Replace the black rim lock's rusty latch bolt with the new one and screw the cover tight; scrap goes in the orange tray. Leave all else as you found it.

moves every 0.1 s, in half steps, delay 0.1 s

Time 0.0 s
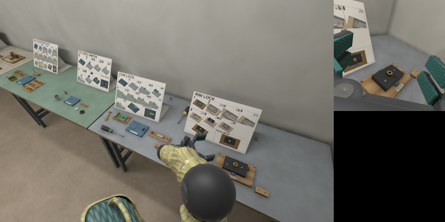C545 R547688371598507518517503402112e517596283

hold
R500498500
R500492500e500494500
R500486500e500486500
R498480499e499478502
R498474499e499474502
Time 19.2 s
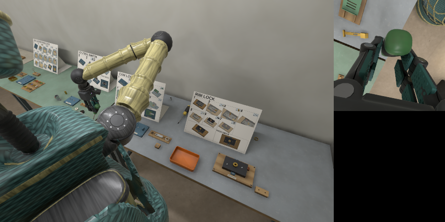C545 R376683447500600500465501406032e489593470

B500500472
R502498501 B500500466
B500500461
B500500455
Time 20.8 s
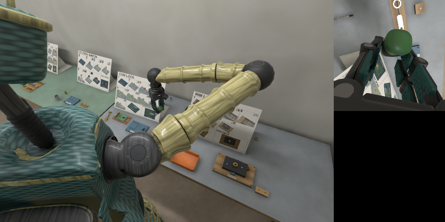C545 R484683439500600500413500451032e582594387

B500500414
B500500414
B500500415
B500500415
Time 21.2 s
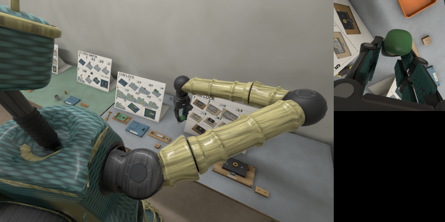C545 R518683418500600500403500475032e600594343

B500500417
B500500419
B500500422
B500500424
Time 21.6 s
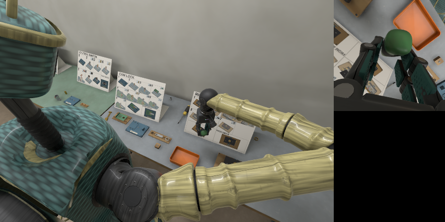C545 R545683390500600500400500500032e605594296

B500500427
B500500430
B500500435
R498500501 B500500440
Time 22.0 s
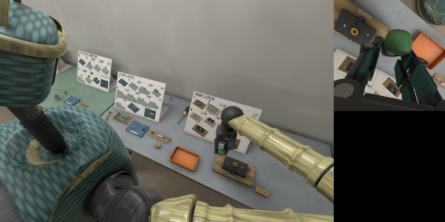C545 R562683361500600500402500521032e600594255

B500500444
B500500449
B500500454
B500501460
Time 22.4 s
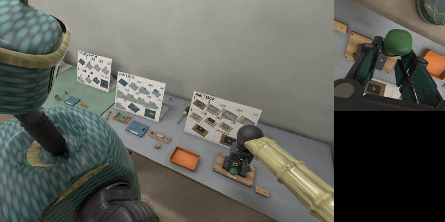C545 R569683339500600500407500536032e590594225

R499498504 B500501465
B500501471
B500501477
B500501484
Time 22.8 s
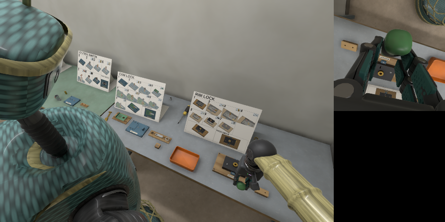C545 R573683322500600500411500546032e582593208

R497500503 B500501491
hold
hold
R499498502
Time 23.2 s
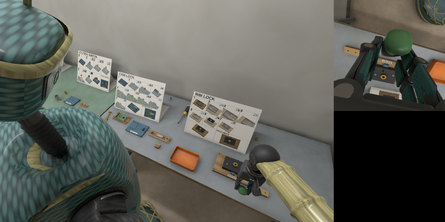C545 R573683318500600500412500548032e579593203

hold
hold
hold
R506516508 B500500500
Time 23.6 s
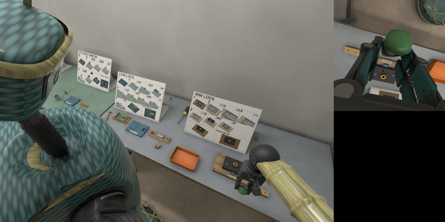C545 R573683319500600500412500548032e579593203

R514530515
R523524521500498500500
R528512527
R524528526
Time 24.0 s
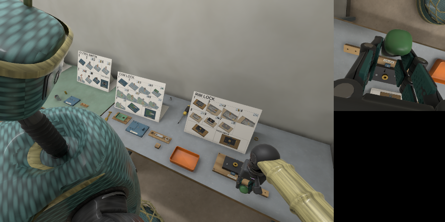C545 R577688322500600500412500547032e581594207

R517552522500498500500
R510560515
R507550511
R503528505
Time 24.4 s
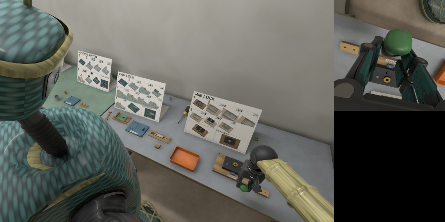C545 R581699326500600499412500547032e584596214

hold
hold
R498498501
hold
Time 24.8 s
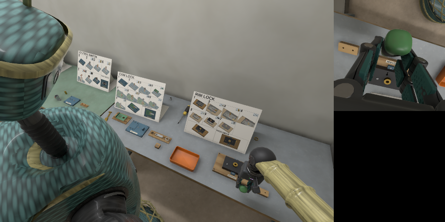C545 R581701326500600500412500547032e585597215

hold
R498498501
hold
hold
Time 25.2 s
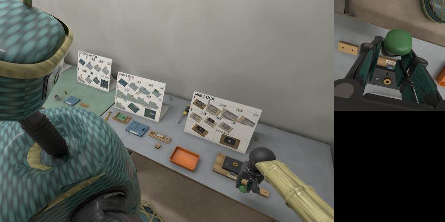C545 R581701327500600500412500547032e585597216

R499500502
hold
R504506501
R512520503e504516501
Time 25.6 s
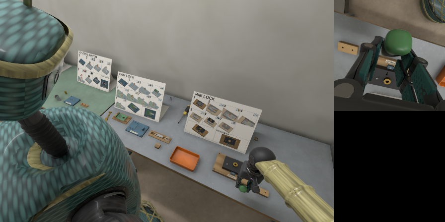C545 R581701327500600500412500547032e585597216

R514524508e506516508
R511514514
R509502517
R507492519
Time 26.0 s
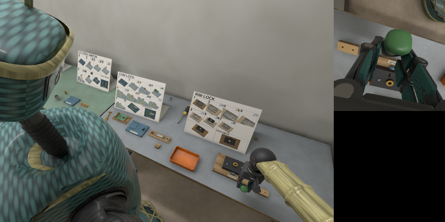C545 R584705329500600500412500547032e586599218

R508486521502500499500
R515484527
R517484534
R518484539
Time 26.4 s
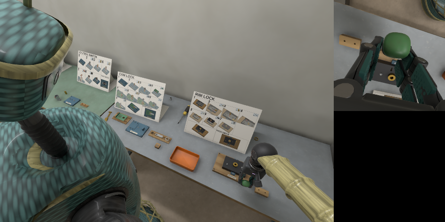C545 R587703333500600500412500547032e587598222

R518484539
R520486539
R520490539
R518494539
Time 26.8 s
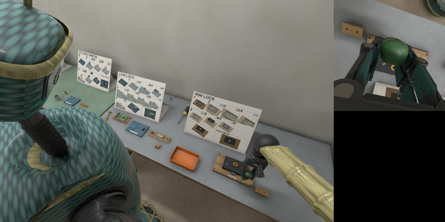C545 R591700341500600499412500547032e589596230

R514496531
R512498524
R508496517
R502490507
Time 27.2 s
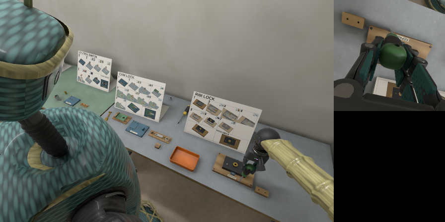C545 R594699347499600499412499547031e591595236

R502482501502516499500
R504474499502542499500e496494484
R507472498502568499490
R508476494500588500500
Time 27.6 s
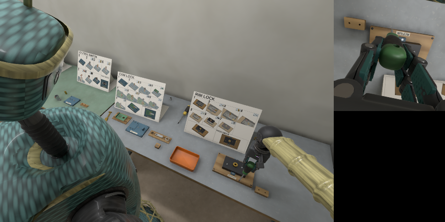C545 R595695348500600501423500564031e590594236

R508478494499598502500
R506480495499602502500
R502480494498602501500e496486493
R500480494498600501500e497490491
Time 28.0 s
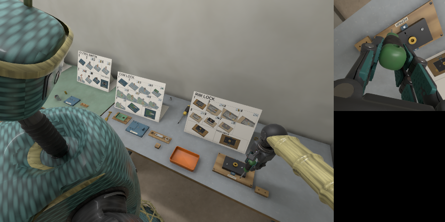C545 R596691346500600501486499599031e589591234

R500480494499602502500
R497482497499602502500
R494486500500602500500
R493490502498602499500
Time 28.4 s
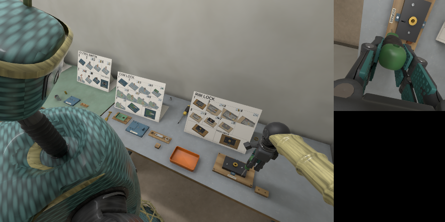C545 R596687345500600501559500581031e588588232

R494492507498602501500e500490508
R493494510499602502500
R494498515500602500500
R492500519500602500500
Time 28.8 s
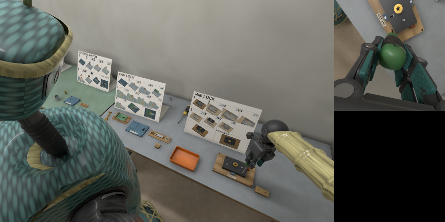C545 R595686347500600500598500517031e588585234

R491500522500600500500
R493500525500600500500e501486525
R495500526500602500500e502490530
R496502526500602500500
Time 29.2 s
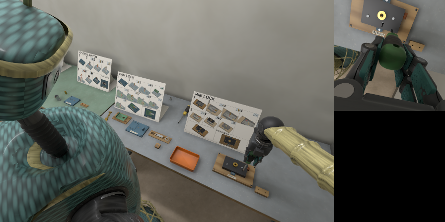C545 R593686352500600500583500445031e588581240

R500502529500602500500
R499500531502602501500
R501500532500602500500
R503500532500602500500
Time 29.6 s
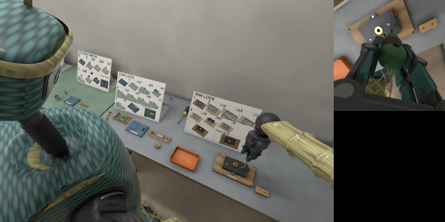C545 R593687358500600500522500402031e588578248

R507500531500602500500e498488541
R509500532500602500500
R507500525500580500500
R503500511500540500500
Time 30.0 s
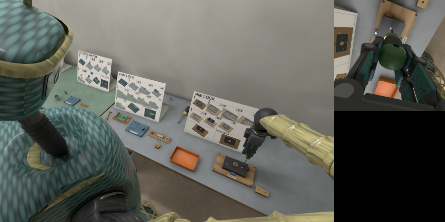C545 R595687365500600500450500414031e588574257

hold
hold
R500498500
hold
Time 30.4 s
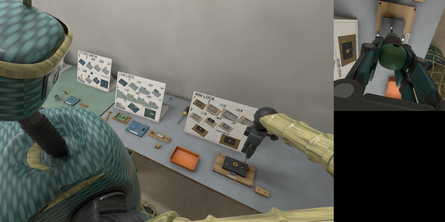C545 R595687365500600500441500419031e587573259

R499500502
R499508496504500499500
R502514492506500500500
R502514492
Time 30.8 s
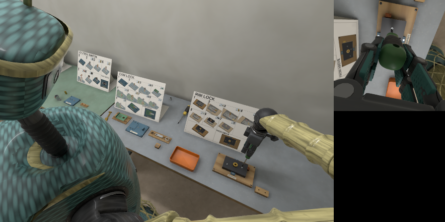C545 R596689365500600502442502419031e587574258

R501510498
R499510502
R498508501501494498500
R497508495502458499500
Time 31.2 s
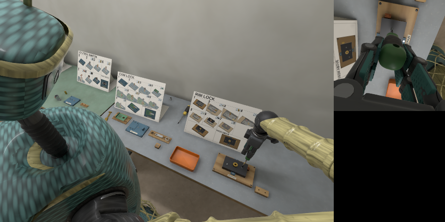C545 R596691364500600502442502419031e588575257

R497508491502418501500
R499508489502402501500
R501508488502398501500
R501508490500400500500
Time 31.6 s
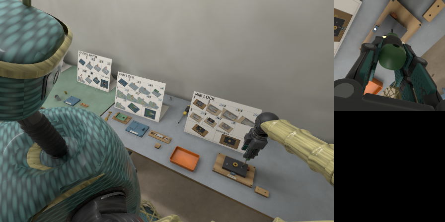C545 R595691362498600502496502400031e589578254

R503508490500400500500
R505508491502400501500
R509508492502400501500e507530483
R509508492502400501500
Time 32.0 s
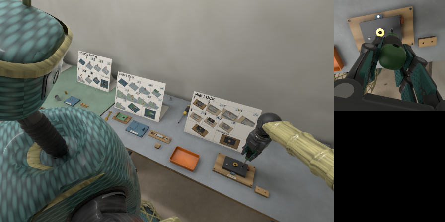C545 R596691360497600500565502424031e590582251

R510508495502398501500
R511508499502398501500
R510508501502400501500
R510508503502398501500
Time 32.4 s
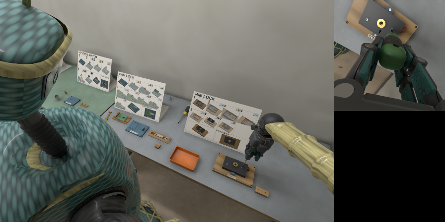C545 R599691359497600498599502488031e591586249

R511508505502396501500
R510508507502396501500
R508508509502396501500
R505508510502394501500
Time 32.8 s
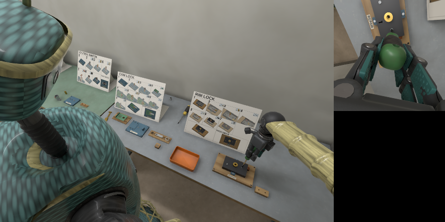C545 R601691359499600496579503561031e591588250

R505508512502396501500e504520499
R502508513502396501500e504522499
R500508513502396501500
R498508514502396501500
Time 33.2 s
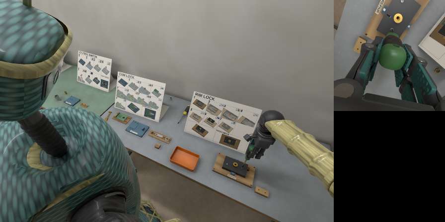C545 R603691362502600497514503599031e592591251

R494508513502396501500
R492508512502394501500
R491508510502394501500
R489508509502396501500
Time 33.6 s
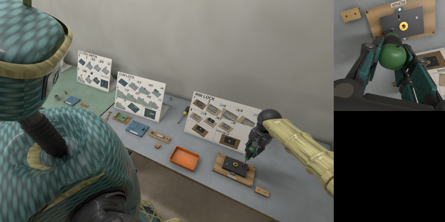C545 R602690364503600498440503580031e592593252

R489504507502412501500
R494496505502452501500
R500490500501502502500e500504492
R505488497502554501500e500500494
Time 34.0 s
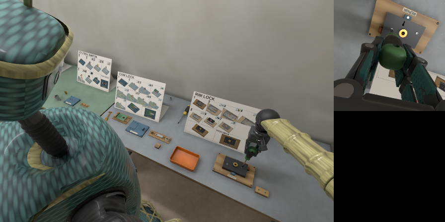C545 R600690365503600500410503543031e593594251

R508494494500588500500
R506498493500600500500
R505500491499602502500
R503500490499602502500
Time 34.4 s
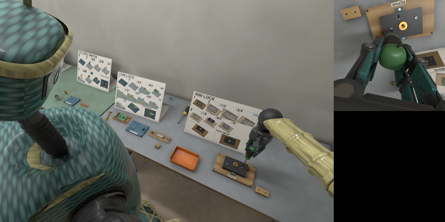C545 R602689364503600499454502589031e592593251

R501498488498602499500
R500498487498604499500e498492493
R495498488499604502500
R493500489499602502500
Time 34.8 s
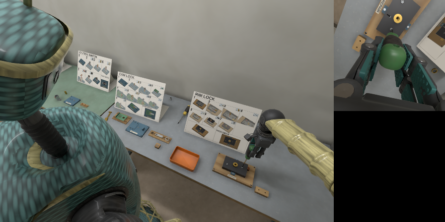C545 R602689361501600497529502596031e592590250

R492500491500602500500
R490500493500604500500
R487496494500604500500e498492493
R487498494499604502500
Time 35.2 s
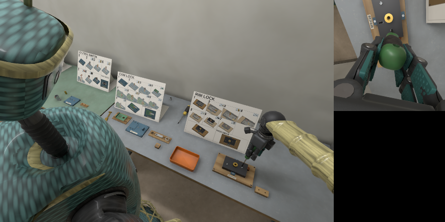C545 R600689359499600497588502548031e591588249

R488500497499602502500
R487500500500600500500
R486498504500598500500
R486498506500598500500
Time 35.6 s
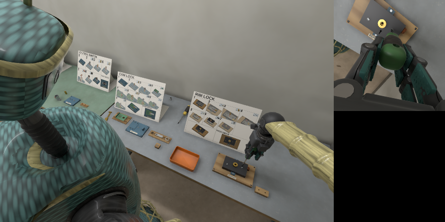C545 R598689359497600499597502474031e590585249

R488498507499600502500e496486505
R491498508499600502500e496488505
R493498508500598500500e495484509
R493498510500598500500
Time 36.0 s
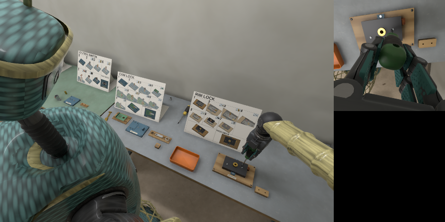C545 R596689360497600501553503415031e590582250

R494498513500600500500
R496498513500598500500
R499500512500600500500
R502500513500602500500e493478523
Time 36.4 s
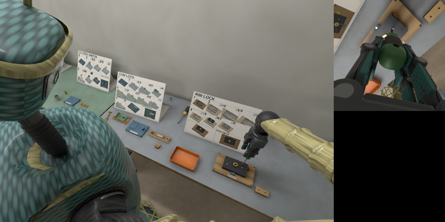C545 R595689363499600503482503402031e588577254

R503498509500576500500e495484515
R501498504500534500500
hold
hold
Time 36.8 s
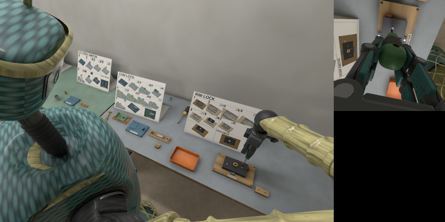C545 R595689365500600503442503419031e587573257

R498500499500500500500
hold
R500502500
R503504497
R503508497
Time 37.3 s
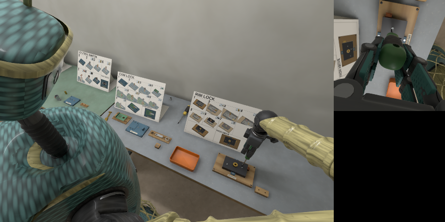C545 R595690364500600503442503419031e587573257

R501510498
R499512496498474499500
R497514491498432499500
R498514487500406500500
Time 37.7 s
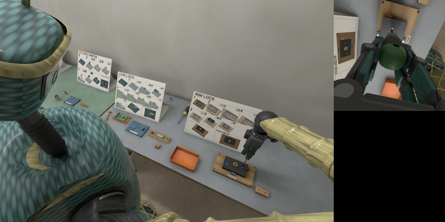C545 R595690364500600503454503411031e588574257

R500514485500400500500
R502514486500398500500
R505514489498400499500
R507514490498400499500
